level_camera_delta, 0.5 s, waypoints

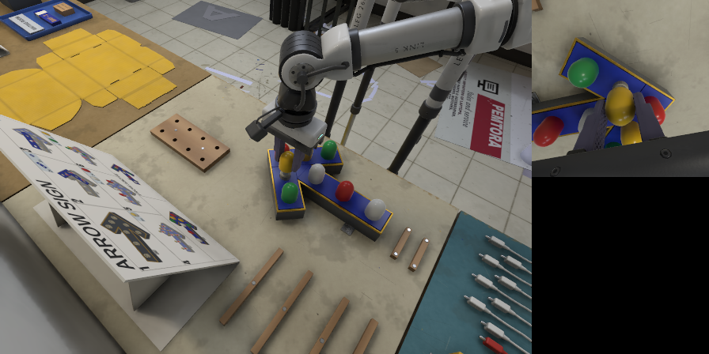R 62 453 386, 0 100 1, -78 0 62, 32. Base. Camera 548, 3 80 60, 100 -4 0

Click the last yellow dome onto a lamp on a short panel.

R499530500500500500490 B500500500
